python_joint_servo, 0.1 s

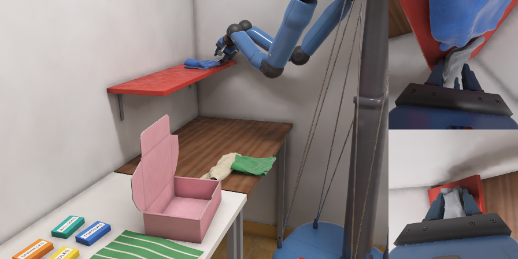R joints -15 29 94 -24 -81 -87, 715 -142 398, 70 -24 -67, -71 -20 -67, 44. L joints -20 26 98 6 -72 -66, 680 -32 399, 69 -37 -62, 71 20 67, 44. Torso joints 841. Base. Camera -544 1575 642, 64 -71 -31, -75 -66 -5
right.servo_j([-0.258, 0.509, 1.639, -0.426, -1.421, -1.521])
right.gripper.move(0.044)
left.servo_j([-0.355, 0.447, 1.708, 0.113, -1.260, -1.150])
left.gripper.move(0.044)
torso.move(0.841)
base.move(0.000, 0.000, 0.000)

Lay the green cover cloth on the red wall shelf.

right.servo_j([-0.258, 0.490, 1.675, -0.426, -1.436, -1.527])
left.servo_j([-0.365, 0.432, 1.737, 0.105, -1.273, -1.140])
